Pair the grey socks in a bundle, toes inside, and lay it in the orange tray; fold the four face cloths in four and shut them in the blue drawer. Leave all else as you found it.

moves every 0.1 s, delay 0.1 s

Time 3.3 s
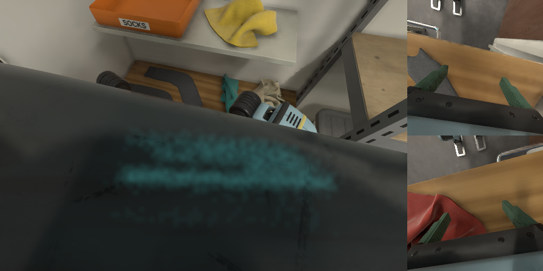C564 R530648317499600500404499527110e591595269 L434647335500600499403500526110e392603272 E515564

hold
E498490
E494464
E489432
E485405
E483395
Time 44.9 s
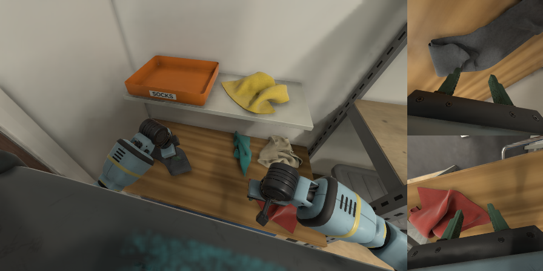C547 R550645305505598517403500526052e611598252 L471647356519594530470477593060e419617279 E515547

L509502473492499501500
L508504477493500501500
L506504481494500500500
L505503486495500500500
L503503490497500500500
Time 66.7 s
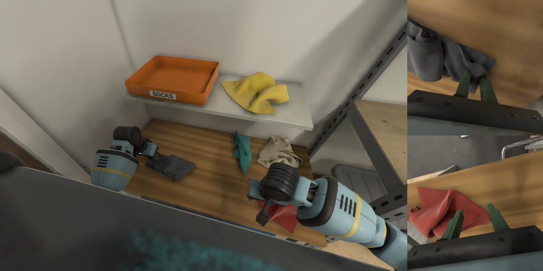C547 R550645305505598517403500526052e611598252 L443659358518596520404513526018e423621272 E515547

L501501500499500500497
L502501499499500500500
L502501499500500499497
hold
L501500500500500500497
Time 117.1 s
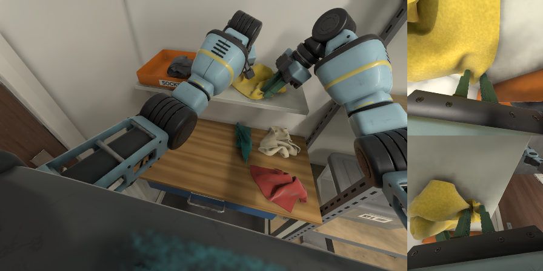C547 R550575366450586510498511401017e586558290 L529577401504583555401511491019e483558314 E515547

R501504502500500499497 L502502501500500499497
R500504502 L502502501
R500504502500501500497 L502502501500500500497
R500504503 L502502501
R501504503500500500497 L502502501499500500497
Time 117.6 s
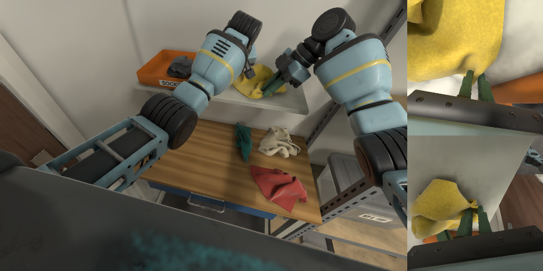C547 R550575367450586512498512401013e585557290 L530577401505583556401512491013e483558314 E515547

hold
R500504502 L501502501500500499497
R500504503 L502502501
R500504502500500500497
hold
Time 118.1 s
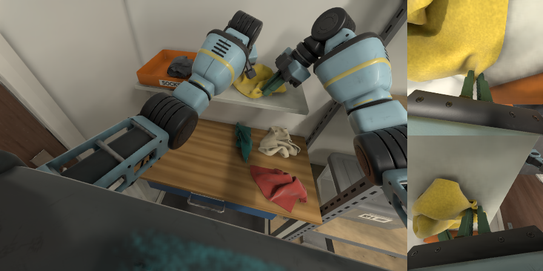C547 R551575368450586512499513401007e585557290 L530577401506583555401513491009e483558314 E515547

hold
R500504501499500499497 L500502501499500500497
hold
hold
hold
R500500501501502499500 L499497500500500501497
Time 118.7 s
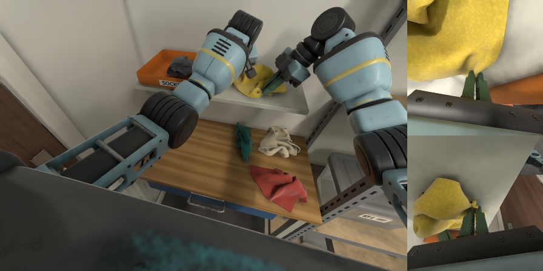C547 R551575368450586512499513401006e585557291 L530577401506583555401513491005e483558314 E515547

R500494500502503497504 L499491499500499502500
R500486499504503494500 L498483496501499502500
R500479498507504492500 L497478492501498503504
R498478496508505491500 L495478489501497503500
R498481495508505491500 L495479488502497502500
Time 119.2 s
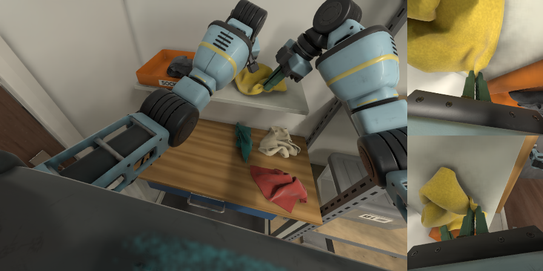C547 R550567367460589522494522403005e588557289 L529569399502583556401509489005e484555313 E515547

R499484494510505492500 L494483487503495499500
R498487493512505493500 L493485486505492495500
R497489491513505493500 L491486484506491493500
R497489489512505493500 L489487482506491493500
R496491488512505493500 L487489481506490493500
